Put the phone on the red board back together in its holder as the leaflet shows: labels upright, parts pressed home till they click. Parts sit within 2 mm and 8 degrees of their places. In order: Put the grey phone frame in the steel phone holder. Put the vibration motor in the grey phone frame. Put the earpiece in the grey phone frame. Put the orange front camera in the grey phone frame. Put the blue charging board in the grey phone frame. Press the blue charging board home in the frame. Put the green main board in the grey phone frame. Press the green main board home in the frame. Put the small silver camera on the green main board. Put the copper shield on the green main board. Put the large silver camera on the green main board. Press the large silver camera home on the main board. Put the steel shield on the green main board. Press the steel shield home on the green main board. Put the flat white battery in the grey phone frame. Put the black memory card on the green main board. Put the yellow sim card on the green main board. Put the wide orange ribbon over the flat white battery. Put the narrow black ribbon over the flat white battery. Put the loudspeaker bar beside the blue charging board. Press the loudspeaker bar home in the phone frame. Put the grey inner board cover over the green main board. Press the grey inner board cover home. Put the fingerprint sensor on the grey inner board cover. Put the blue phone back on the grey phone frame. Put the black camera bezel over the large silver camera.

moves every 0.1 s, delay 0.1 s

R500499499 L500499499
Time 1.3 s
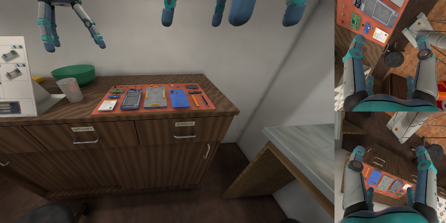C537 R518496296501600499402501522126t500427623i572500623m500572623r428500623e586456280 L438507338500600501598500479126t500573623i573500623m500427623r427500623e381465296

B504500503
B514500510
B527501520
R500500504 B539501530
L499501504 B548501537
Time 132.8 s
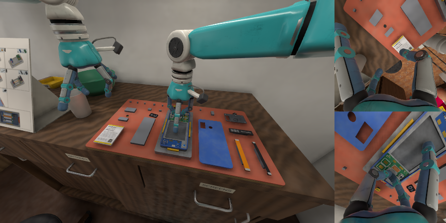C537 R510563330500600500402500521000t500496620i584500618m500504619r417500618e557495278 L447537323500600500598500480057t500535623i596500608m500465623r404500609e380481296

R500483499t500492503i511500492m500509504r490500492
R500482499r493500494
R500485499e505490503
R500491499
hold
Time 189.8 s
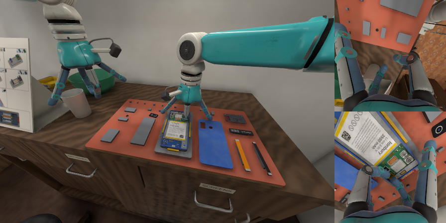C537 R516564329500600500521500598007t500490611i586500617m500510611r415500618e564499277 L446537323500600500575500434022t500517623i596500609m500482623r408500612e379477296

hold
hold
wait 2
Rt500502498m500497498r499500499
Rt500501500m500499500r499500500
Rt500498500m500502500
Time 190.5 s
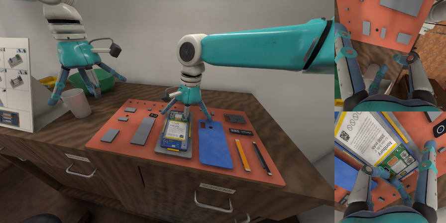C537 R516565329500600500521500598007t500490611i586500617m500510611r416500618e564500276 L446537323500600500575500434022t500517623i596500609m500482623r408500612e379477296

Rt500497500m500503500r499500499
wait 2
Rm500502501
Rm500502501
hold
R500498499m500503501
R500497499
R500496500
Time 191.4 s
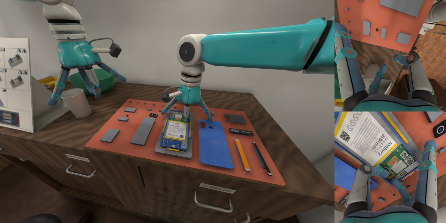C537 R516565329500600500521500598013t500487611i586500617m500513611r415500617e564500276 L446537323500600500575500434022t500517623i596500609m500482623r408500612e379477296

R500493500i501500499m500499500r499500499
R500489499i505500496r494500496
R500487499i507500494r491500494
R500487499r492500494
R500490499r495500496
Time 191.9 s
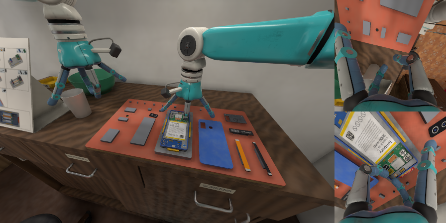C537 R516561329500600500521500598013t500487611i587500616m500514611r410500614e565498277 L446537323500600500575500434022t500517623i596500609m500482623r408500612e379477296

R500495499i505500496
Rr497500497
hold
hold
R500496498t500492500i503500497m500508500r497500497
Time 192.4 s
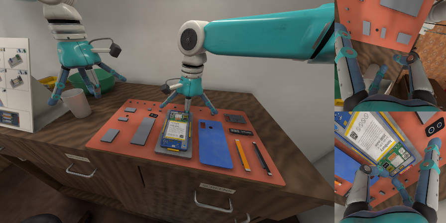C537 R516559329500600500521500598013t500487611i591500613m500513611r406500610e566497277 L446537323500600500575500434022t500517623i596500609m500482623r408500612e379477296

R502493497t500484500i503500497m500516500
R505492494t500481503m500524507r497500497
R507494492t500479510i502500498m500526511r497500497
R509495489t500476511i503500498m500525510
R511495487t500482507e520500498
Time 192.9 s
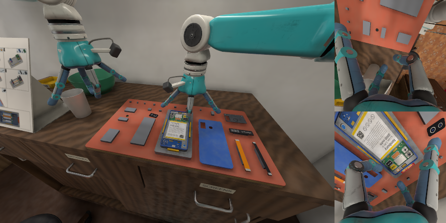C537 R518557327500600500520500598055t500467616i591500613m500535618r406500611e570497277 L446537323500600500575500434022t500517623i596500609m500482623r408500612e379477296

R513496484
R515497482i503500497
R517498481t500498500i503500497
R517497481i503500497m500501500
R517498481i506500495
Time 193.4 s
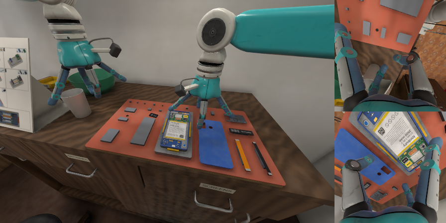C537 R525555319500600500520500598089t500449623i592500613m500551623r406500611e582499275 L446537323500600500575500434022t500517623i596500609m500482623r408500612e379477296

R517498481
R517499480
R517499480i502500498
R517499481
R516499481
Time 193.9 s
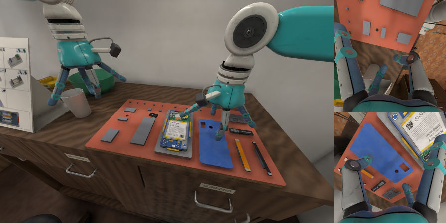C537 R534555309500600500520500598090t500448623i597500608m500552623r406500611e595501269 L446537323500600500575500434022t500517623i596500609m500482623r408500612e379477296

R516500481
R517500481e520499488
R516500482e519498488
R514501484
R511502486
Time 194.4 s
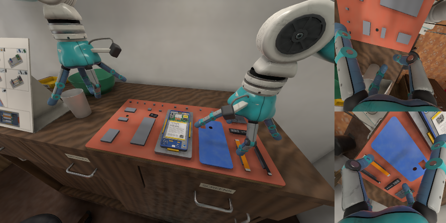C537 R543556299500600500520500598090t500448623i597500608m500552623r406500611e606501262 L446537323500600500575500434022t500517623i596500609m500482623r408500612e379477296

R509502489
R507502492
R505503493
R503503496
R502503498
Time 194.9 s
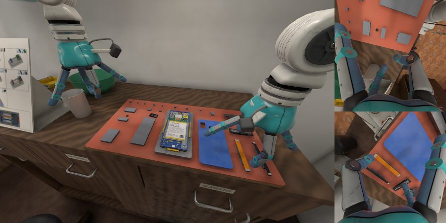C537 R548558293500600499520500598090t500448623i597500608m500552623r406500611e611502258 L446537323500600500575500434022t500517623i596500609m500482623r408500612e379477296

R500502499
R500500499501500500500
hold
hold
hold
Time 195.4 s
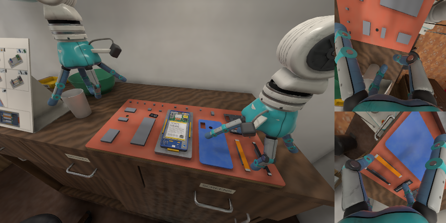C537 R549559293500600500520500598090t500448623i597500608m500552623r406500611e611503257 L446537323500600500575500434022t500517623i596500609m500482623r408500612e379477296

R500507499
R500515499
R500515498
R500510498
R500505499
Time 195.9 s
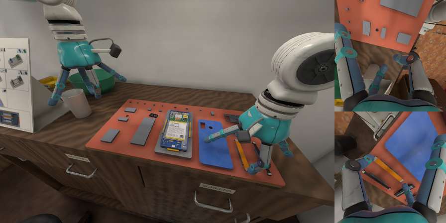C537 R549563292500600500520500598090t500448623i597500608m500552623r406500611e611505256 L446537323500600500575500434022t500517623i596500609m500482623r408500612e379477296

hold
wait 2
Rm500495500r497500498
hold
Rt500501500m500499500
Rt500506500i498500502m500495500r500500499
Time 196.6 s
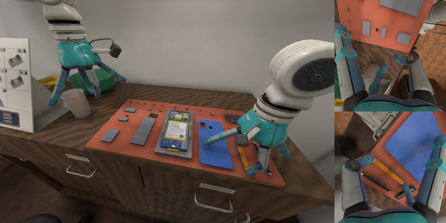C537 R549566292500600500520500598090t500448623i597500608m500551623r405500610e611506256 L446537323500600500575500434022t500517623i596500609m500482623r408500612e379477296

Rt500508500i495500504m500492500r504500503
Rm500491500r505500504
Ri495500504m500490500
Rt500506500i495500504r504500503
Rt500507500i495500504m500491500r505500504
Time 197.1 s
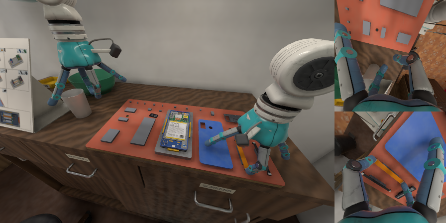C537 R549565292500600500520500598080t500452623i591500613m500546623r409500613e611506256 L446537323500600500575500434022t500517623i596500609m500482623r408500612e379477296

Rt500508499i494500504m500489499r506500504
Rt500509499i495500503m500487498r506500504
Ri495500503m500486498r506500504
Rt500509499i494500503r506500503
Ri494500503r506500503
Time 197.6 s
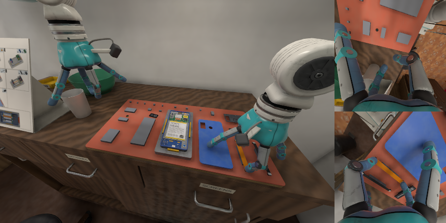C537 R549565292500600500520500598076t500455623i584500618m500545623r417500618e611506256 L446537323500600500575500434022t500517623i596500609m500482623r408500612e379477296

Ri494500503r505500503
Ri495500502r504500502
hold
hold
hold
R500500499t500504500m500493500
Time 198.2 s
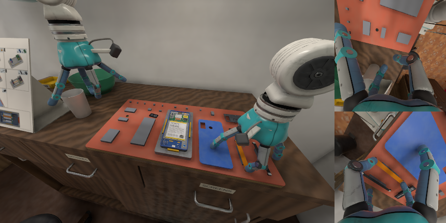C537 R549565292500600500520500598075t500456623i575500621m500545623r424500622e611506256 L446537323500600500575500434022t500517623i596500609m500482623r408500612e379477296

R500499499t500499500m500499500
Rt500498500m500502500
R500499499t500497500m500503500r499500500
R500498499t500496500m500505500
R500496499t500491500i506500497m500508500r494500497
R500491499i511500494m500506500r489500493
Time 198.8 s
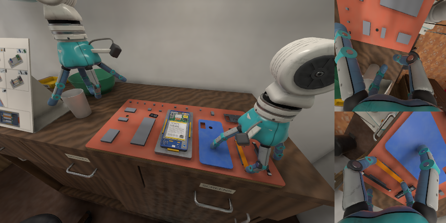C537 R549565292500600500520500598080t500453623i575500621m500547623r423500621e611506256 L446537323500600500575500434022t500517623i596500609m500482623r408500612e379477296

R500487500t500496500i515500491m500503500r486500491
R500487500t500501500
R500488499i507500495r492500494
R500492499t500501500i505500497r494500495
Ri504500498
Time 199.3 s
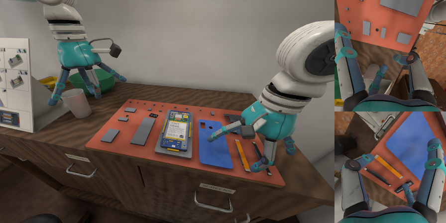C537 R549560292500600500520500598091t500448623i590500613m500552623r409500612e611503257 L446537323500600500575500434022t500517623i596500609m500482623r408500612e379477296

Ri504500497r497500498
hold
hold
Ri503500498
R499499499
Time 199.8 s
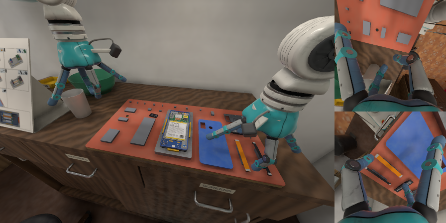C537 R549559292500600500520500598091t500448623i594500610m500552623r404500608e612503257 L446537323500600500575500434022t500517623i596500609m500482623r408500612e379477296

Ri502500498
hold
hold
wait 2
R500507499
R500515499
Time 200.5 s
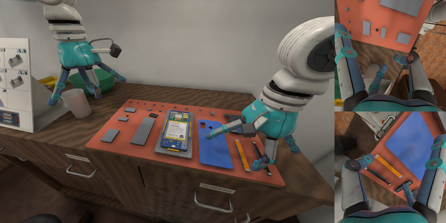C537 R549559292500600500520500598091t500448623i596500608m500552623r404500609e611503257 L446537323500600500575500434022t500517623i596500609m500482623r408500612e379477296

R500515499
R500510499500499500500
R500505499
hold
hold
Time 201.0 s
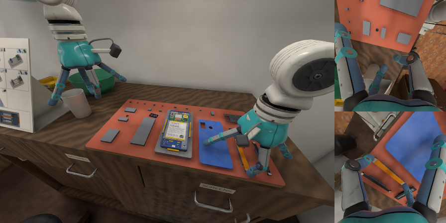C537 R549566292500600500519500598092t500448623i596500608m500552623r404500609e611506256 L446537323500600500575500434022t500517623i596500609m500482623r408500612e379477296

Rm500496500
Rm500495500
Rt500505500i499500501m500494500
Rt500508500i495500504m500492500r503500502
Rr504500504
Rt500507500i495500504m500491500r505500504
Ri495500504m500491500r505500504
Ri495500504r505500504
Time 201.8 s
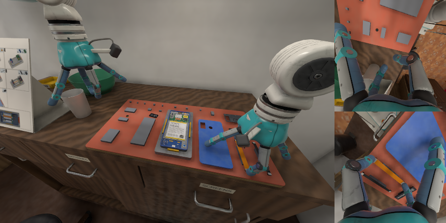C537 R549566292500600500519500598087t500450623i592500612m500550623r408500612e611506256 L446537323500600500575500434022t500517623i596500609m500482623r408500612e379477296

Ri494500504r504500503
hold
hold
Rt500508500i498500501m500491500
hold
hold
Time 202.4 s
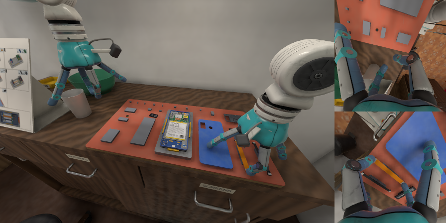C537 R549565292500600500519500598085t500450623i584500617m500549623r413500616e611506256 L446537323500600500575500434022t500517623i596500609m500482623r408500612e379477296

hold
Rt500509499i499500501m500489499r502500501
Rt500510499i497500502m500487498r503500502
Rt500509499i495500503m500486498r504500502
Rt500510499m500485498r505500503
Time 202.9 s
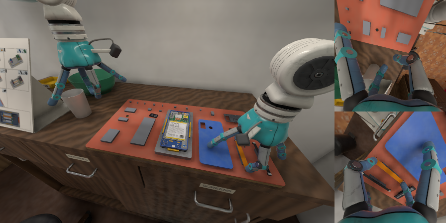C537 R549565292500600500519500598076t500456623i583500618m500545623r415500617e611506256 L446537323500600500575500434022t500517623i596500609m500482623r408500612e379477296

hold
Rt500508500i498500501m500489499r503500502
R500500499t500503500i501500500m500496500r499500500
R500499499t500499500m500501500r498500498
R500499499t500497500i501500499m500502500
Rt500496500m500504500r499500499
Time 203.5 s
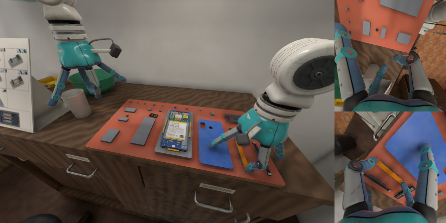C537 R549565292500600500519500598076t500456623i580500620m500545623r418500619e611506256 L446537323500600500575500434022t500517623i596500609m500482623r408500612e379477296

R500498499t500495500m500505500
R500495499t500491500i509500495m500508500r493500496
R500491499t500492500i512500492m500507500r491500494
R500488499t500497500i511500492m500502500r490500493
R500487500i507500494r493500494
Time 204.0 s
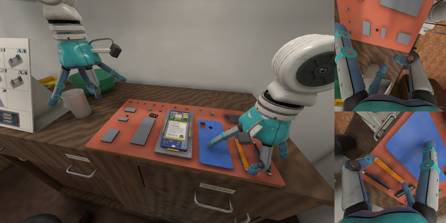C537 R549563292500600500519500598092t500447623i588500616m500553623r412500615e611505256 L446537323500600500575500434022t500517623i596500609m500482623r408500612e379477296

R500488500t500502500i507500494r495500496
R500492499i507500494
Rr497500497
Ri503500497r498500498
Ri503500497
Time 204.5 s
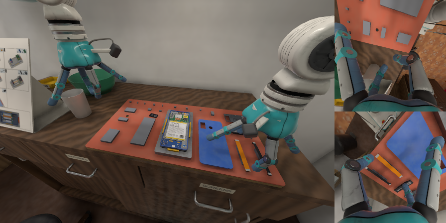C537 R549559292500600500519500598091t500448623i594500611m500553623r406500610e612503257 L446537323500600500575500434022t500517623i596500609m500482623r408500612e379477296

Rr497500497
Rr497500497
hold
Rt500497501m500503501
Rt500490502m500509501
Rt500485501m500516500
Rt500487500m500516499r498500498
Rt500489499
Rt500494499m500506499
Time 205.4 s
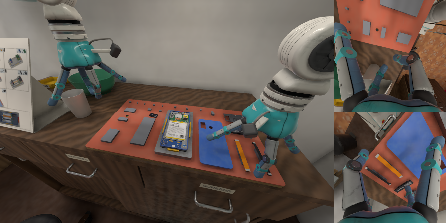C537 R549559292500600500519500598120t500434624i593500611m500567624r406500610e611503257 L446537323500600500575500434022t500517623i596500609m500482623r408500612e379477296

Rm500502500
hold
Rt500504499m500495500
Rt500512500m500488500
Rt500512500m500488500
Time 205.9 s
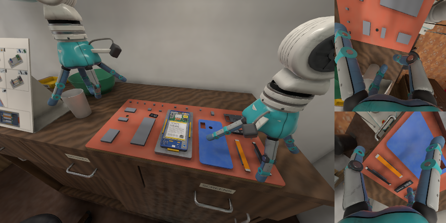C537 R549559292500600500519500598126t500429623i593500611m500572623r406500611e611503257 L446537323500600500575500434022t500517623i596500609m500482623r408500612e379477296

Rt500510500m500489500
Rt500507500m500490500
Rt500505500m500496500
Rt500504500m500496500
Rt500496500i502500498m500496500r498500498
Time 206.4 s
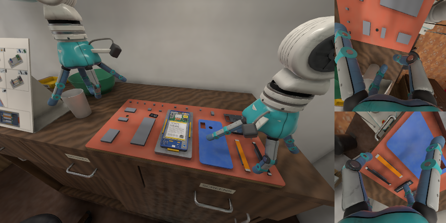C537 R549559292500600500519500598097t500445624i594500611m500555623r406500611e611503257 L446537323500600500575500434022t500517623i596500609m500482623r408500612e379477296

Rt500501500i501500499m500489500r500500499
Rt500503500i503500497m500499500r498500498
Rt500503500i503500497m500498500
Rt500502500i502500498m500504500r496500496
Rr498500498
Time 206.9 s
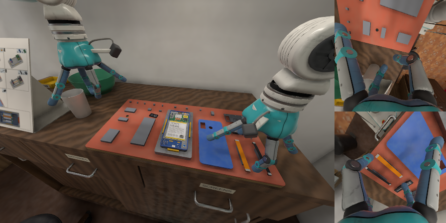C537 R549559292500600500519500598090t500447624i592500612m500550624r407500612e611503257 L446537323500600500575500434022t500517623i596500609m500482623r408500612e379477296

Ri502500498
Ri502500498
Ri502500498r495500496
Ri502500498
R499499500
Ri504500497
hold
